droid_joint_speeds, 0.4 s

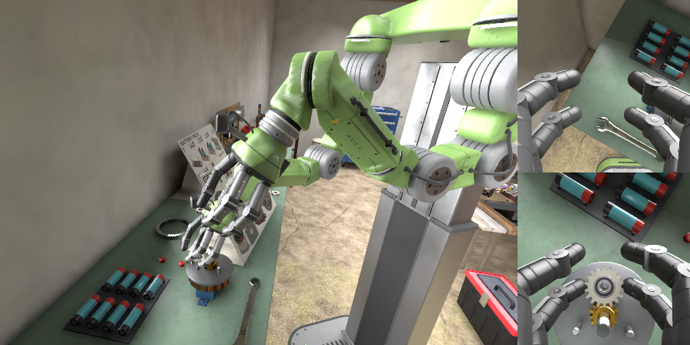R joints -24 5 32 65 146 81 -96, 637 -1 119, 56 6 -82, 12 -99 0, 29, tips 18 -23 146, 18 23 146, -18 24 147, -18 -24 147. L joints 0 -13 84 57 143 114 -128, 620 199 347, 57 0 -82, 0 -100 0, 39, tips 19 28 146, 18 -28 147, -18 -28 147, -18 28 146. Torso joints 814. Base. Camera 690 565 564, -32 -87 -36, -94 32 8

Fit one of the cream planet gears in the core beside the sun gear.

[0.01, 0.02, -0.03, -0.02, 0.04, -0.05, -0.01, 0.77, 0.000, 0.000, 0.000, 0.000, 0.000, 0.000, 0.000, -0.005, -0.003, 0.000, 0.003, -0.004, 0.00, 0.00, 0.00, 0.00, 0.00, 0.00, 0.00, 0.69, 0.000, 0.000, 0.000, 0.000, 0.000, 0.000, 0.000, 0.000, 0.000, 0.000, 0.000, 0.000, 0.000, 0.000, 0.000, 0.000]
